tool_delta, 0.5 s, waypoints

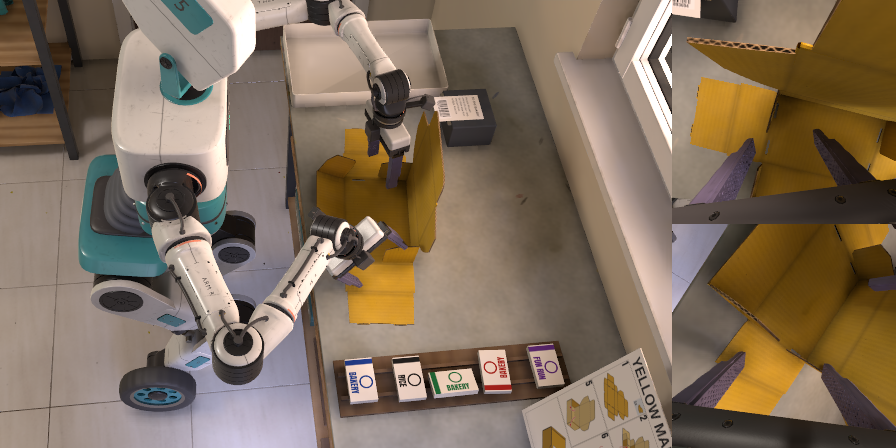R 207 1564 945, 46 84 27, 71 -54 46, 116. L 216 1527 1174, 4 100 -1, 39 -2 -92, 88. Base. Camera 1613, 6 83 55, 100 -7 0

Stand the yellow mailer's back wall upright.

R501489511505501501501 L464469464491506423488 B500500500
